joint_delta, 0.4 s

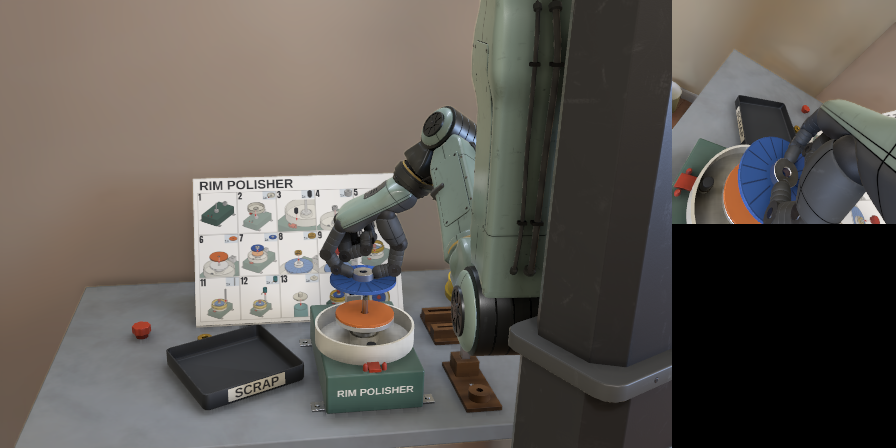R joints 29 -9 128 39 -106 -64, 400 -31 174, 1 1 -100, 63 78 1, 15, tips 22 33 129, 23 79 131, 8 55 76, -13 52 67. Torso joints 765. Base. Camera -481 570 643, 80 -50 -34, -53 -85 1

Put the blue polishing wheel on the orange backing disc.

R505497494499499490485t501509496i502488494m500500500r500500500 B500500500
